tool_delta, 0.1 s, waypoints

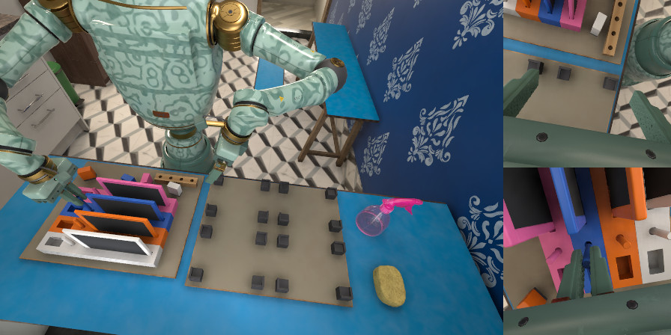R -450 603 329, 20 98 -1, -10 1 -99, 9. L -68 493 398, -41 91 4, 9 0 100, 110. Base. Camera 724, 5 79 61, 100 -7 0

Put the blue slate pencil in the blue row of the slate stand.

R493498530500500500499 L500500500500502500500 B500499500
